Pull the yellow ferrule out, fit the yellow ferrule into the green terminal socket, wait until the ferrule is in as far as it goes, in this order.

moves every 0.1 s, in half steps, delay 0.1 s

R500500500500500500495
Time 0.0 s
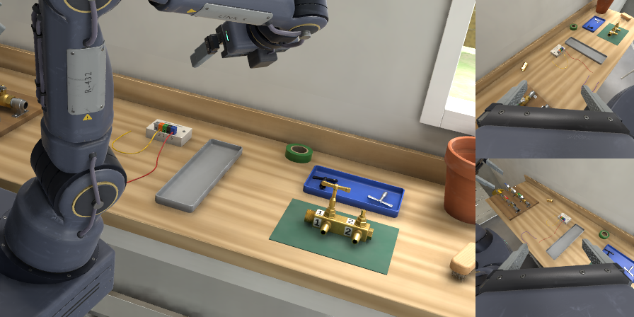C526 R511590523463562570587495550110e467542442 L401604579567566532535509407110e330549490

R499506511500502500500
R498516528498508501485
R497528547496514499500
R495536562496518499473
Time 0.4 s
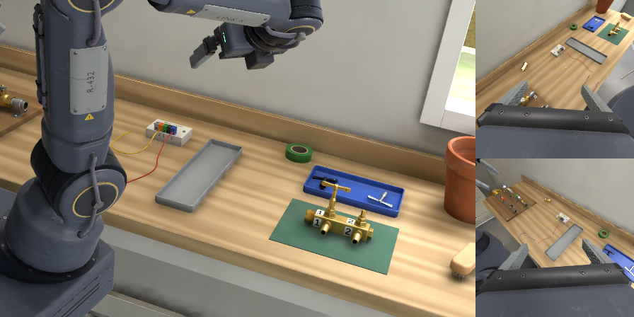C526 R511592527466562570589496546103e467542442 L401604579567566532535509407110e330549490

R490544576496520499500
R486548583496522499488
R481552587496524499500
R478552583496526499489
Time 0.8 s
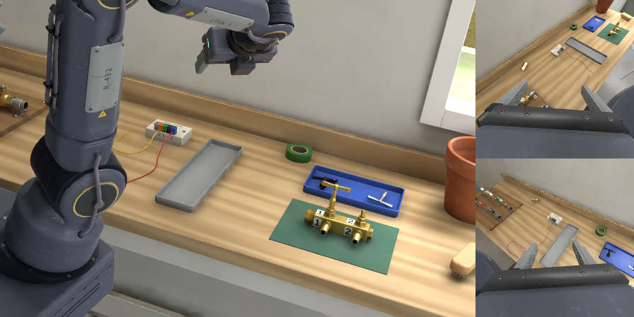C526 R508603544477565572595497532071e472541445 L401604579567566532535509407110e330549490

R474554582496526499500
R471554579494526500488
R472548568496522499500
R476538555498518499500
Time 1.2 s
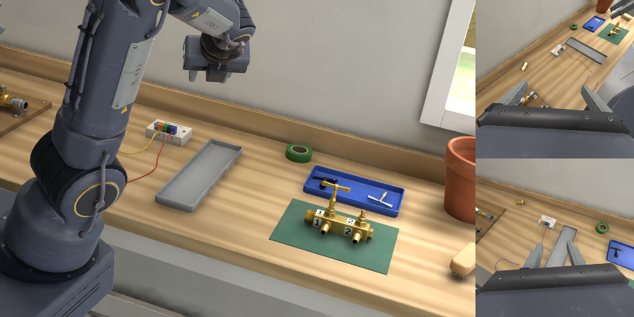C526 R502615562491569572599498514047e481541452 L401604579567566532535509407110e330549490

R479532543498516499500
R479526537498514501500
R484514523
hold
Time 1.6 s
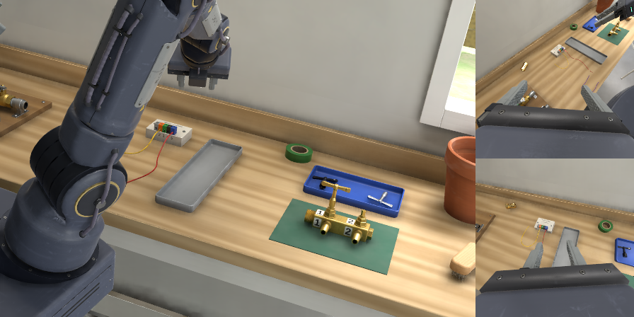C526 R498621571499570571600498504047e491542461 L401604580567567532535509407110e330549490

hold
Re492496502
hold
hold
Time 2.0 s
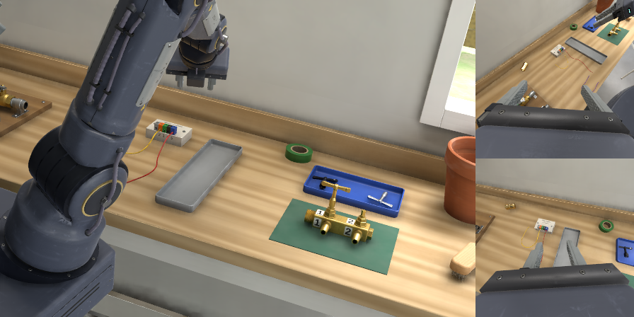C526 R498621572499570571600498504047e491542462 L401604579567566532535509407110e330549490

hold
Re492498502
hold
hold
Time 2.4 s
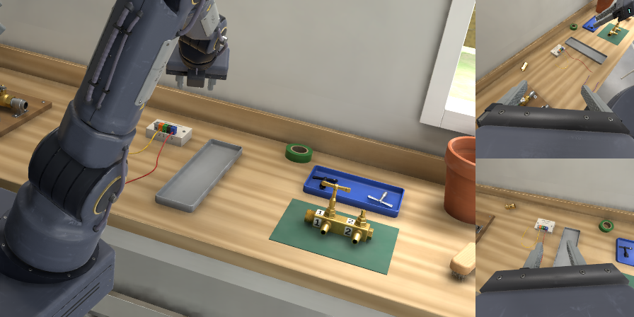C526 R498622572499570571600498503047e491542462 L401604579567567532535509407110e330549490

hold
L499498498
Re490496503
hold
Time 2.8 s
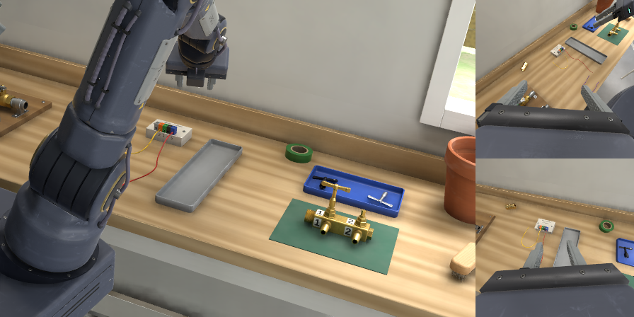C526 R498622572499570571600498503047e490542462 L401604579567566532535509407110e330549490

hold
hold
Re490498503
hold
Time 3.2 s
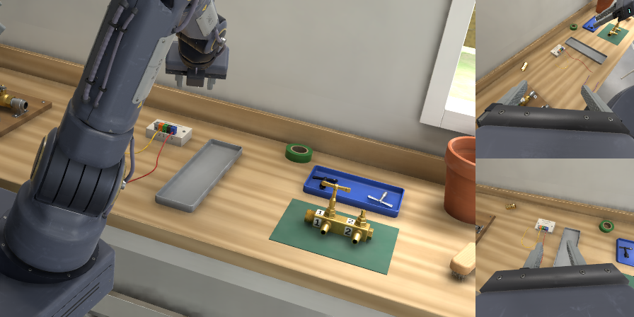C526 R498622572499570571600498503047e489541463 L401604579567566532535509407110e330549490

hold
Re489494505
R496508507500504500489
R474528534498512501500e449484569
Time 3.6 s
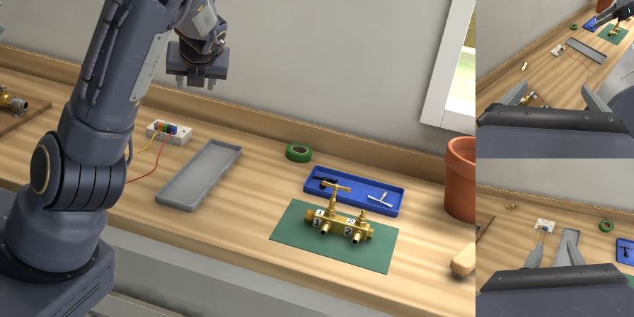C526 R498622572499570571600498503047e487540463 L401604579567566532535509407110e330549490

R462552557496522501477
R454560563496524501500
R452566557494524502481
R450568552494524502500
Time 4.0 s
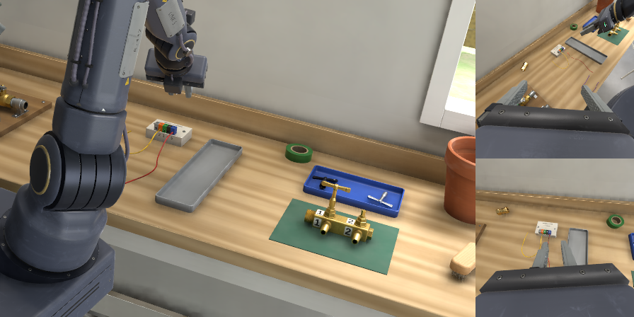C526 R489633584509572568599499488018e474538483 L401604580567567532535509407110e330549490

R449568548496522501500
R455568540499518502500
R465564531499514502500
R477552521499510502500
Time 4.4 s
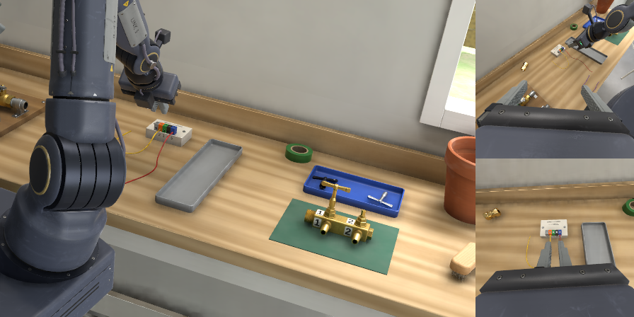C526 R479648594518575564596500473013e457544505 L401604580567567532535509407110e330549490

R485542513498506501500
R493528506500504500500e503514526
R497516503
R500506500
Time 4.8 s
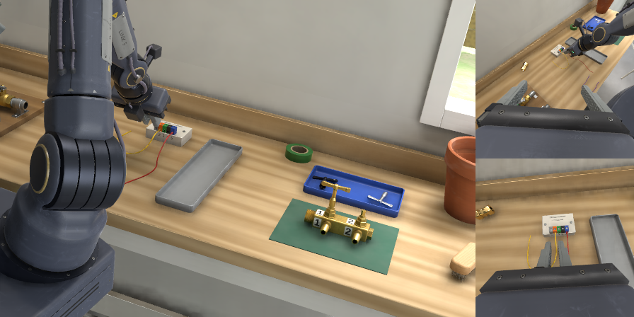C526 R476657597521575562595500468013e453549514 L401604580567566532535509407110e330549490

hold
hold
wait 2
R501498498
R503496495
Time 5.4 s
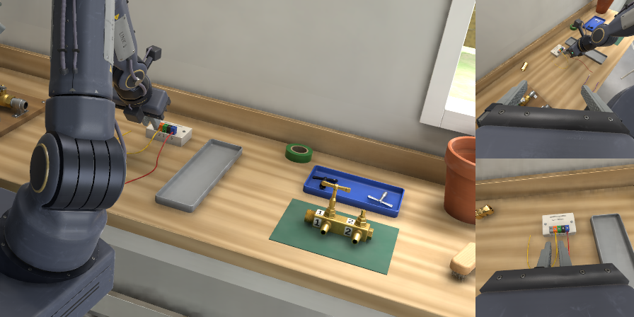C526 R476657597521575562595500469013e454550515 L401604580568566532535509407110e330549490

hold
hold
hold
R503506503
R505514509
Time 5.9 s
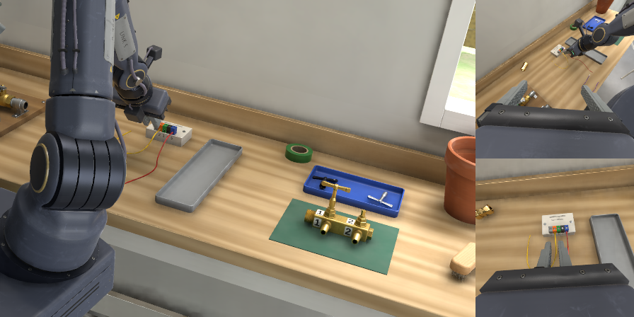C526 R476657597521575563595500469013e454549515 L401604580568566532535509407110e330549490

R506520515
R507522517
R507524517
R507522517
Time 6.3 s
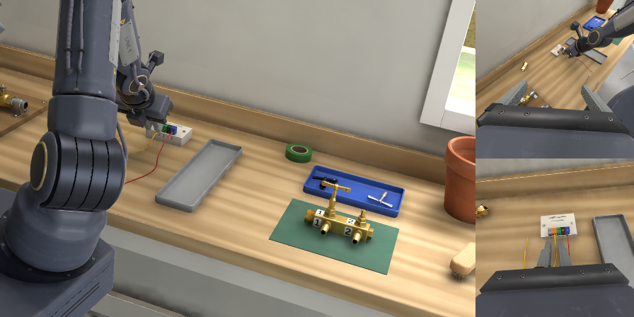C526 R478661600521575562595500468013e457552520 L401604580567566532535509407110e330549490

R506518513
R505512511
R504508507
hold
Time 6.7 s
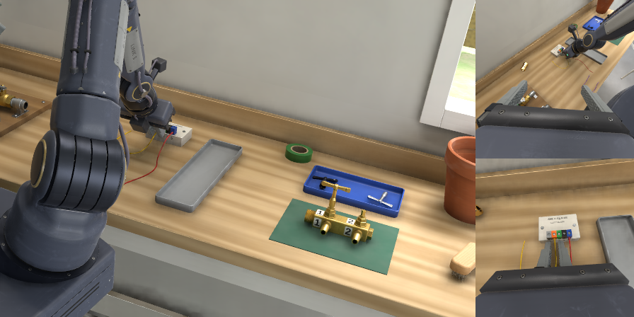C526 R479666603521575562595500468013e460556524 L401604580567566532535509407110e330549490

R500500500
hold
R501500498500502500487
hold
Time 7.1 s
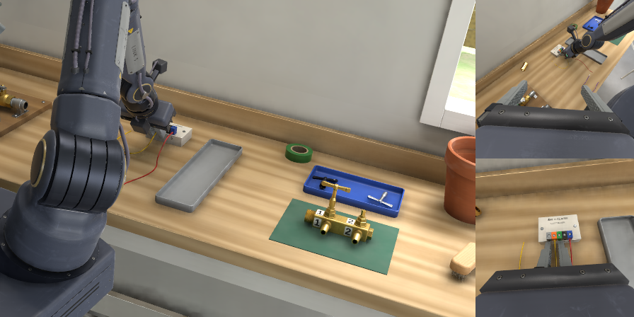C526 R479666604521575562595500468013e460556525 L401604580567566532535509407110e330549490

R499498498
hold
hold
hold
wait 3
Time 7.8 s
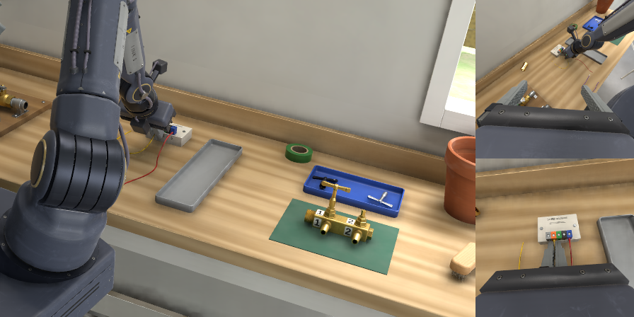C526 R479667604522575562595500468002e459557525 L401604580567566532535509407110e330549490

hold
R498496499
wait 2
R497496497
R496496493
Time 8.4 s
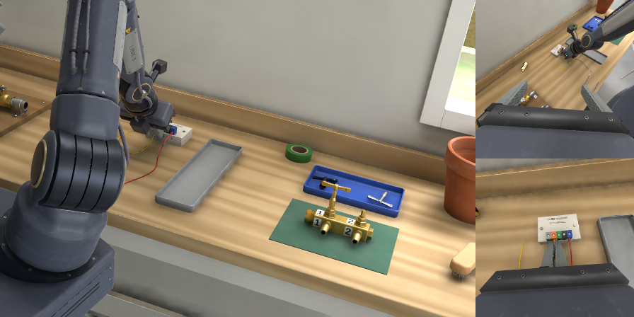C526 R479667604522576562595500467002e459557525 L401604580567566532535509407110e330549490

R495496489
R494496485
R493496481
R494498479
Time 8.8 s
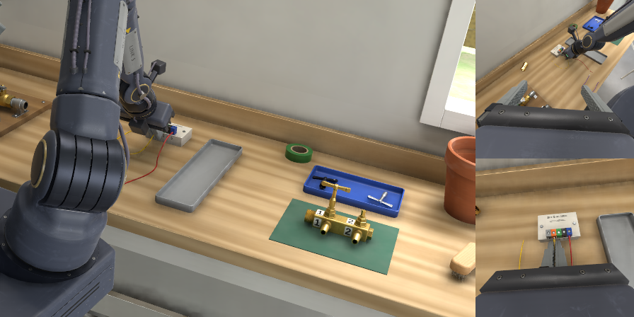C526 R479666602522575562595500467002e459556524 L401604580567566532535509407110e330549490

R496500478
R500500479
R503500480
R506500484
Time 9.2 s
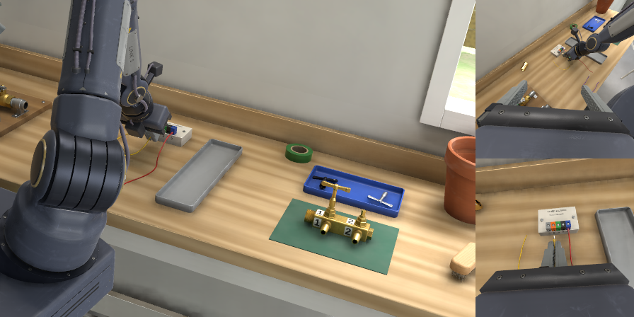C526 R477666598521575562595500468002e461554523 L401604580568566532535509407110e330549490

R509500489
R507500494
R503498497
R501498498
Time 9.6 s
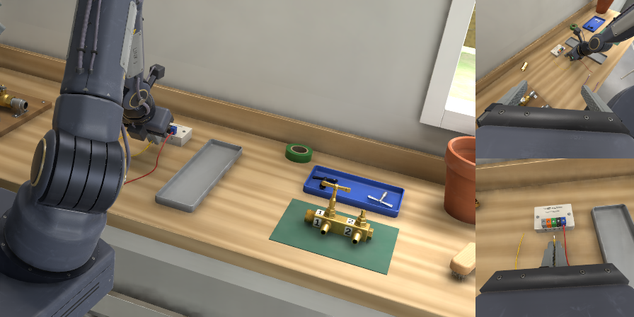C526 R479667596521575562595500468002e464554522 L401604580568566532535509407110e330549490

hold
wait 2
R504500505
R506500513
R506498515
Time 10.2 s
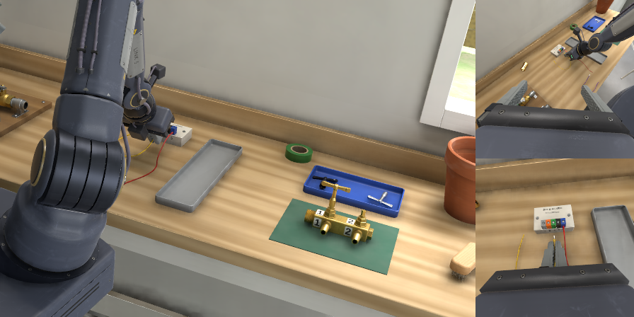C526 R479667597521575562595500468002e464554522 L401604580567566532535509407110e330549490

R506496515
R505498511
R505500509
R505498509
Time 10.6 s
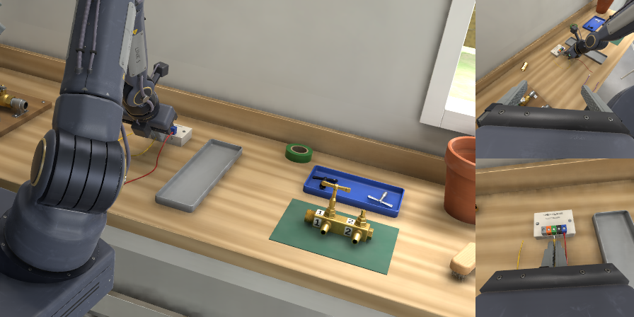C526 R480667600521575562595500468002e463555524 L401604580567566532535509407110e330549490

R505498509
R503498510
R502498508
R502498508
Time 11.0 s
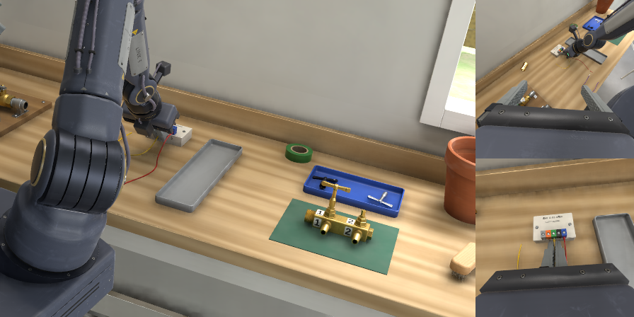C526 R481667603522575562595500467002e463556525 L401604580567566532535509407110e330549490

R502498506
hold
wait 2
R501498502500498500514
R501498502500498500511
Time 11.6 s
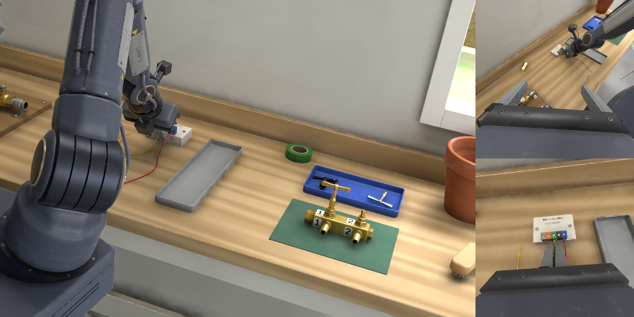C526 R482667603521576562595500468002e462556525 L401604579567566532535509407110e330549490

hold
R501498502502500499500
hold
hold
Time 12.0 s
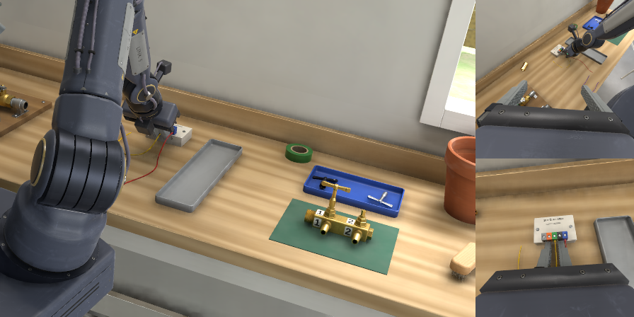C526 R481667604521575562595500468013e463556525 L401604580568566532535509407110e330549490

R501494496
R499488490
R495476483
R493462475
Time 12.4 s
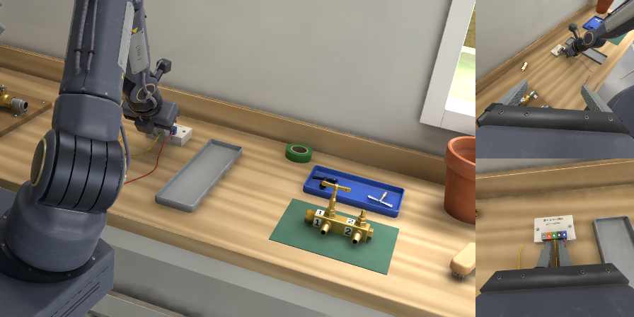C526 R481665603521575562595500468013e462556524 L401604580567567532535509407110e330549490

R489446470500500500520
R489436470
R490432474500500500539
R495440481
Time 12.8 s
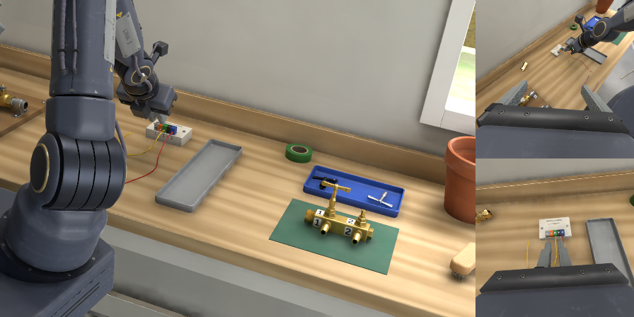C526 R479653597521575562595500468018e454549514 L401604580568567532535509407110e330549490

R499450488500500500534
R500464492
R501478496
hold
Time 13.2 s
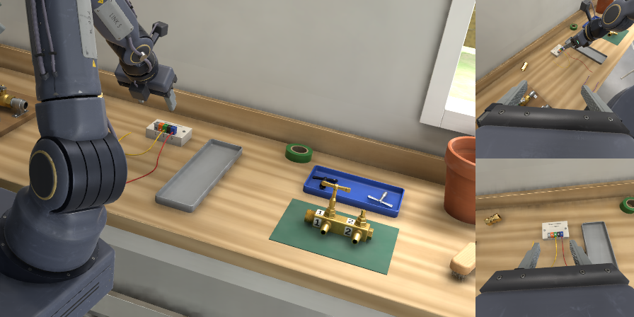C526 R478643594521575562595500468060e443546505 L401604580568566532535509407110e330549490

hold
hold
R499498498
hold
hold
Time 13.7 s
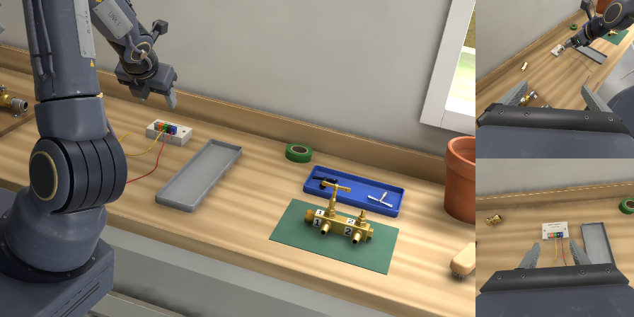C526 R478643594521575562595500468060e442547505 L401604580568566532535509407110e330549490

hold
R501500498
R501502498
hold
hold
